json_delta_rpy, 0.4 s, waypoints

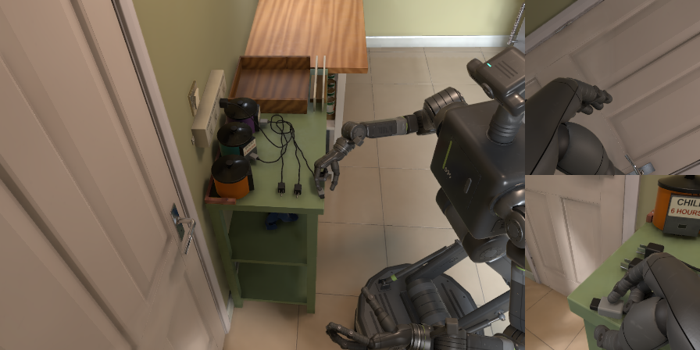R 355 -275 876, 16 61 -78, 99 -6 16, 17, tips 15 25 124, 15 69 125, 6 43 75, -10 40 66, -21 39 60. L 475 300 1141, 55 -82 16, -83 -56 -2, 96, tips 15 12 123, 21 -106 124, 4 -106 125, -13 -107 122, -28 -104 102. Base. Camera 675 698 2056, -7 -68 -73, -98 18 -7

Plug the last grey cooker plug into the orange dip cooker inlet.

{"right": {"position": {"x": 9.0, "y": -0.1, "z": 14.6}, "rotation": {"roll": 0.2, "pitch": 2.6, "yaw": 0.0}, "grip": 0.00, "thumb": {"thumb_x": 2.1, "thumb_y": 23.9, "thumb_z": -6.4}, "index": {"index_x": 3.4, "index_y": -23.3, "index_z": -7.4}, "middle": {"middle_x": 0.0, "middle_y": 0.0, "middle_z": -3.0}, "ring": {"ring_x": 0.0, "ring_y": 0.0, "ring_z": -3.1}, "little": {"little_x": 0.0, "little_y": 0.0, "little_z": -3.0}}, "left": {"position": {"x": -0.2, "y": -0.1, "z": 0.1}}, "base": {"forward": -0.1, "left": 0.1, "turn_left": 0.0}}
